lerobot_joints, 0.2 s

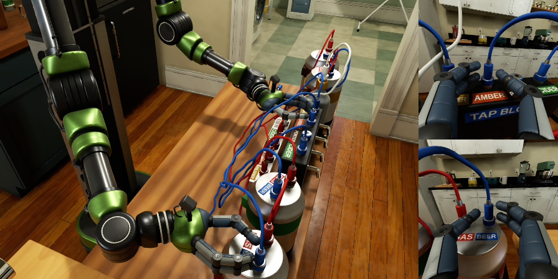R joints 41 24 52 91 -81 -18, 694 -484 239, 100 1 2, 1 -100 7, 27, tips 0 -23 145, 12 21 147, -12 22 147. L joints -8 9 66 106 -46 -23, 700 45 201, 98 -21 2, -21 -98 -1, 27, tips 0 22 145, 12 -22 147, -12 -22 147. Torso joints 745. Base. Camera 760 -804 747, -31 71 -63, 92 40 0
{"right_j1.pos": 40.8, "right_j2.pos": 24.4, "right_j3.pos": 51.5, "right_j4.pos": 90.6, "right_j5.pos": -81.0, "right_j6.pos": -17.8, "right_grip.pos": 21, "right_thumb_x.pos": 0.0, "right_thumb_y.pos": -22.5, "right_thumb_z.pos": 145.1, "right_index_x.pos": 11.5, "right_index_y.pos": 21.5, "right_index_z.pos": 146.7, "right_middle_x.pos": -11.5, "right_middle_y.pos": 21.7, "right_middle_z.pos": 146.8, "left_j1.pos": -8.0, "left_j2.pos": 9.1, "left_j3.pos": 66.2, "left_j4.pos": 105.5, "left_j5.pos": -46.3, "left_j6.pos": -22.6, "left_grip.pos": 21, "left_thumb_x.pos": 0.0, "left_thumb_y.pos": 22.2, "left_thumb_z.pos": 145.2, "left_index_x.pos": 11.5, "left_index_y.pos": -21.6, "left_index_z.pos": 147.0, "left_middle_x.pos": -11.5, "left_middle_y.pos": -21.6, "left_middle_z.pos": 146.8, "t1.pos": 745.5, "forward.pos": 0.0, "left.pos": 0.0, "turn_left.pos": 0.0}

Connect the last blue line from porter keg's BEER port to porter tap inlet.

{"right_j1.pos": 45.0, "right_j2.pos": 16.3, "right_j3.pos": 68.5, "right_j4.pos": 84.7, "right_j5.pos": -86.4, "right_j6.pos": -11.7, "right_grip.pos": 22, "right_thumb_x.pos": 0.0, "right_thumb_y.pos": -22.8, "right_thumb_z.pos": 145.2, "right_index_x.pos": 11.5, "right_index_y.pos": 21.8, "right_index_z.pos": 146.4, "right_middle_x.pos": -11.5, "right_middle_y.pos": 21.3, "right_middle_z.pos": 146.0, "left_j1.pos": -7.1, "left_j2.pos": -1.6, "left_j3.pos": 85.3, "left_j4.pos": 92.2, "left_j5.pos": -47.6, "left_j6.pos": -10.9, "left_grip.pos": 21, "left_thumb_x.pos": 0.0, "left_thumb_y.pos": 22.4, "left_thumb_z.pos": 145.3, "left_index_x.pos": 11.5, "left_index_y.pos": -21.7, "left_index_z.pos": 146.9, "left_middle_x.pos": -11.5, "left_middle_y.pos": -21.7, "left_middle_z.pos": 146.8, "t1.pos": 745.5, "forward.pos": 0.0, "left.pos": 0.0, "turn_left.pos": 0.0}
